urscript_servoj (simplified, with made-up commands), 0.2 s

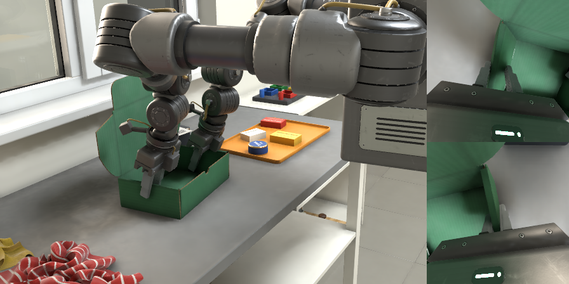R joints 92 19 -124 95 -50 -24 -17, 603 -175 23, 42 0 -91, 0 -100 0, 9. L joints 94 7 -117 90 -58 -15 -8, 587 60 58, 33 -5 -94, -1 -100 5, 32. Torso joints 783. Base. Camera -43 932 547, 44 -83 -34, -89 -45 -4
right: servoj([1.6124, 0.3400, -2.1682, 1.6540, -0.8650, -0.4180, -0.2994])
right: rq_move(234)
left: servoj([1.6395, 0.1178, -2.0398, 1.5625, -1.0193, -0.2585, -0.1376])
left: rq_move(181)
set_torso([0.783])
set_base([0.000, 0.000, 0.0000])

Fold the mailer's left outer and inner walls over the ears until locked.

right: servoj([1.5960, 0.3397, -2.1794, 1.6647, -0.8385, -0.4813, -0.3015])
right: rq_move(255)
left: servoj([1.6062, 0.0792, -2.0656, 1.4634, -1.0310, -0.2117, -0.1885])
left: rq_move(184)
